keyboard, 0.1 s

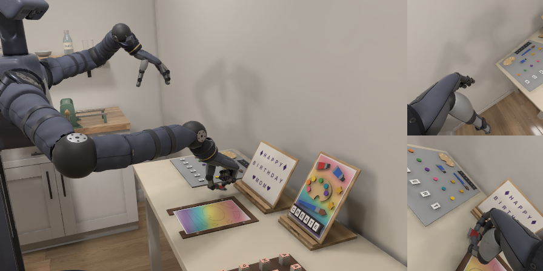R 36 470 997, 0 100 1, 80 0 60, 5, tips 18 32 107, 18 59 108, 6 45 62, -10 43 56, -22 42 51. L -208 215 1455, 0 100 0, -95 0 -30, 96, tips 15 12 123, 21 -106 124, 4 -106 125, -13 -107 122, -28 -104 102. Camera 495, -1 29 96, 100 4 0

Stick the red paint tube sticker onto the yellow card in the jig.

R> d3 f3 s16 q1 x5
